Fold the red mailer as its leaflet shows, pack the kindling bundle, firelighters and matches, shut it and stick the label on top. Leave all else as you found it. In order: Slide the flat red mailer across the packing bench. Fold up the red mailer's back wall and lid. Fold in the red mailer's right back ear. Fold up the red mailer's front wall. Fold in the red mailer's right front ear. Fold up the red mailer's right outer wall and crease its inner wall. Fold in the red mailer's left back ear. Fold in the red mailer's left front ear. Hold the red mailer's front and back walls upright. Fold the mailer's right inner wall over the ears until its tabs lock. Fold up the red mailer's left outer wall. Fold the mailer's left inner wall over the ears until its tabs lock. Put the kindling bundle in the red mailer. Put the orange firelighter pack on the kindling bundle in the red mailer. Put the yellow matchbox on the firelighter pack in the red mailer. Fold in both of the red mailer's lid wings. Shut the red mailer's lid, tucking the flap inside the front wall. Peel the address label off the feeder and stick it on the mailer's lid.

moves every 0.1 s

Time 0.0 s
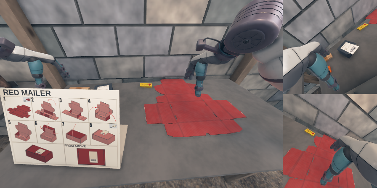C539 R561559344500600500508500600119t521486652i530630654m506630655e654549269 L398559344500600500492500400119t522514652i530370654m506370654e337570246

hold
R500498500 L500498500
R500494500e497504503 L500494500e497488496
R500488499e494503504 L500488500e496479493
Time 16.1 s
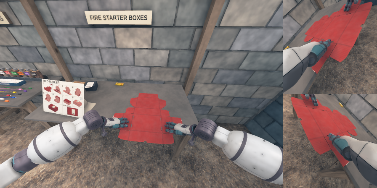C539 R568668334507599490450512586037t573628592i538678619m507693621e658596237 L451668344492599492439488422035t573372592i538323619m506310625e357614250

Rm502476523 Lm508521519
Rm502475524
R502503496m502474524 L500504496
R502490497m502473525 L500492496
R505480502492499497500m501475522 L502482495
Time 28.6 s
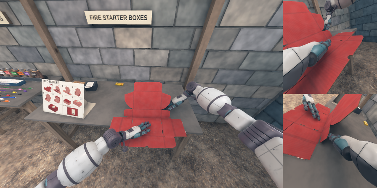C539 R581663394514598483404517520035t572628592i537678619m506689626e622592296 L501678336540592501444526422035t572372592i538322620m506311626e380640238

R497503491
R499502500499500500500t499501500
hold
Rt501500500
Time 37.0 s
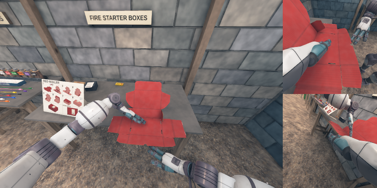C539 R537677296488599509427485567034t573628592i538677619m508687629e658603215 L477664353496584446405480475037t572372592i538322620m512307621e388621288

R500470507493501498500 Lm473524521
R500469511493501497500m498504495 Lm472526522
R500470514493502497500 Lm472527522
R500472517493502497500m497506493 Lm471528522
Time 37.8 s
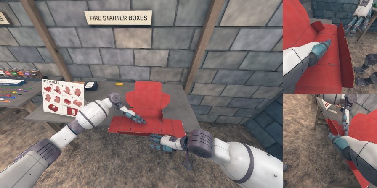C539 R537655306500599486430510570035t573628592i538677619m507689627e655602236 L477663353496585447405481475036t572372592i538322620m510308623e388621288

R499484531490503494500 Lm469531523
R499488534489504493500
R498492535488504492500m496504494 Lm472532523
R497499534489504492500m495504494
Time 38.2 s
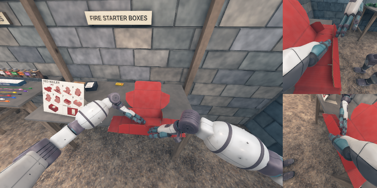C539 R537651318510595470434529569036t573628592i538677619m508690625e647605254 L477663353497585447405481475036t572372592i538322620m506309623e388621288

R497507532490504493500m495503495 Lm473533524
R499510523493503495500
R500509513m492503497 Lm475533524
R501510507m491504496 Lm478533524
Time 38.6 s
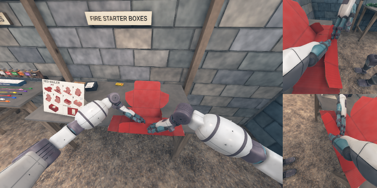C538 R536652325512593466435533569035t573628592i538677619m512690625e641607264 L477663354498586448405482474036t572372592i538322620m500309624e387621288

R501509507m490503496 Lm479534524
Rm490503496
R500508507495503496500m489503496 Lm480533524
R501509507m488503497 Lm481533524
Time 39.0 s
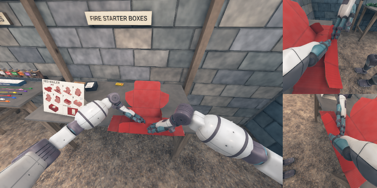C539 R536652325511594467435532569035t573628592i538677619m512689626e641607263 L477663354498586449405482474035t572372592i538322620m500310625e387621288

Rm487503496 Lm482534524
R501509507m486504496
Rm486504495 Lm483534524
Rm485504494 Lm484533524
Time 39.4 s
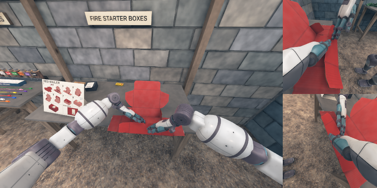C539 R536652325511594467435532569035t573628592i538677619m512689627e641607263 L477663354498586449405482474035t572372592i538322620m500310625e387621288

Rm484504493 Lm485533524
Rm483505493
R502504498497503497500m482505492 Lm486533524
R504497485501502500500m482505492 Lm487532524
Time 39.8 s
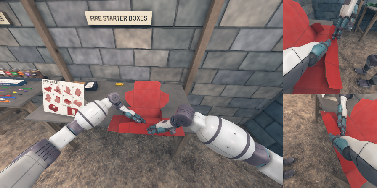C539 R536652322511594469434530569036t573628592i538677619m504691625e642607261 L477663353498586449405482473035t572372592i538322620m502310625e387621287

R505498475506501503500m483504492 Lm487532524
R504503468510500507500m490503494 Lm487532524
R503510467511499508500m495503493
R502515471510499507500m498503494
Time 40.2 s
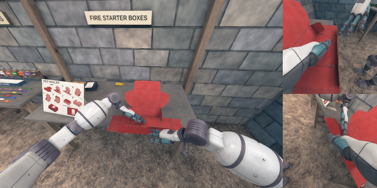C539 R537653310501599484430512571036t573628592i538677619m491691623e652604244 L477663354498586448406482473035t572372592i538322620m505310626e387621287

R501518476508499506500m501503495 Lm486532524
R501519479506499505500m509503497
R507511479500500502500m511502498e513485478 Lm486532524
R515499476491502499500m511502499e514478490
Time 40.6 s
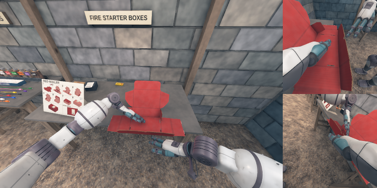C539 R540658299497599489429506571036t573628592i538677619m500690625e658599230 L477663354499586448406482472035t572372592i538322620m506310626e387621287

R521491476484504498500m508502498
R525490476481504497500 Lm486532524
R528493485482503496500
R532500497485502496500m501499501
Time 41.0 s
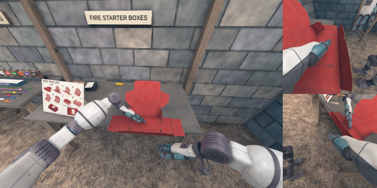C539 R551655290500594466434526570037t573628592i538677619m506692623e663589228 L477663354498586448406482472035t572372592i538322620m506310625e387620287

R533505506487501497500
R531507510490500497500m500498502 Lm486532525
R522506509493500498500
R510503505m500499501
